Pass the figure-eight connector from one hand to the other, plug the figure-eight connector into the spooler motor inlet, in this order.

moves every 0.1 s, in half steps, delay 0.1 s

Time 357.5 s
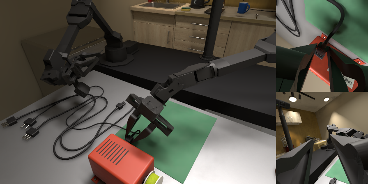C535 R470562392594465500502508400033 L490602337436570469572539442020

L494472472498498506500
L496470464496496506500
L498470458
L500470458
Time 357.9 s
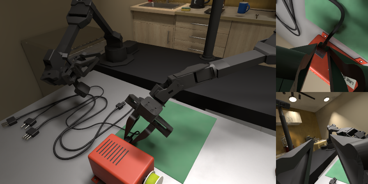C535 R470562392594465500502508400033 L490602336436570469572539442020

hold
hold
hold
L500468454
L500468448496492506500
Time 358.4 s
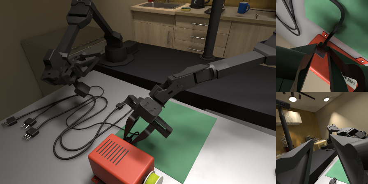C535 R470562392594465500502508400033 L489602336436570469571539442020

L500466442
L499466438
L501464434
L503464430496490508500
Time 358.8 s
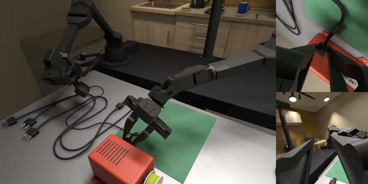C535 R470562392594465500502508400033 L489602335436570468571539442020

L503462424
L503462420494490508500
hold
L505462422
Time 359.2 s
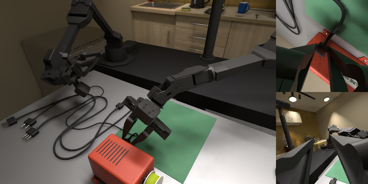C535 R470562392594465500502508400033 L488602334436570469572539442020

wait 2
L506456446496492508500
L500452464496496508500
L496448482496498510500
L492442500498500510500
L490440512498502510500
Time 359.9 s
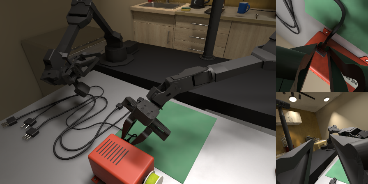C535 R470562392594465500502508400033 L487602334436570469571539442020

L488438520
L488438522498504512500
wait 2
L490446510498502510500
L492456500498500508518
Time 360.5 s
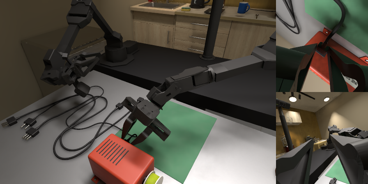C535 R470562392594465500502508400033 L488602334436570468571539442020

L492458498
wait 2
L494454498
L504434506498500510500
L516412514
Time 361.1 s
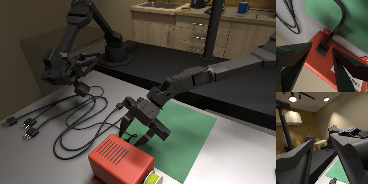C535 R470562392594465500502508400033 L487602334436570468571539442038

L532384524498500512500
L542348534
L550340540
L554348542
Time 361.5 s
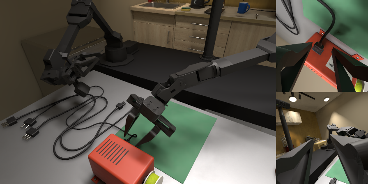C535 R470562392594465500502508400033 L492599336437571469572538443038

L554362538
L550376534496500512500
L540388528
L530400522
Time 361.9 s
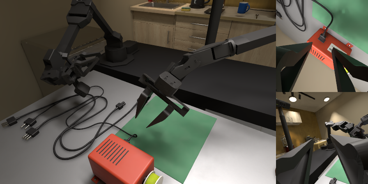C535 R470562392594465500502508400033 L501587342437570468572539443038

L518414516
hold
hold
hold
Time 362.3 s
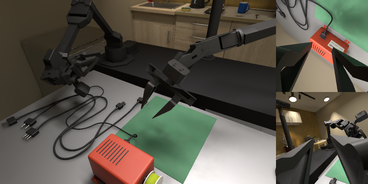C535 R470562392594465500502508400033 L504582344436570468572539442038

hold
hold
hold
hold
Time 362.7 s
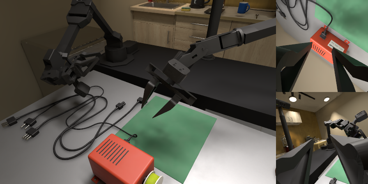C535 R470562392594465500502508400033 L504582344436570468572539442038

hold
hold
hold
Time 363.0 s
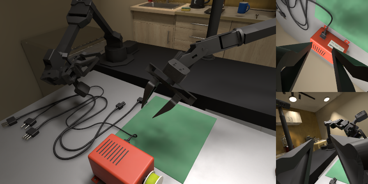C535 R470562392594465500502508400033 L504582344436570468572539442038

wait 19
L502438502
done
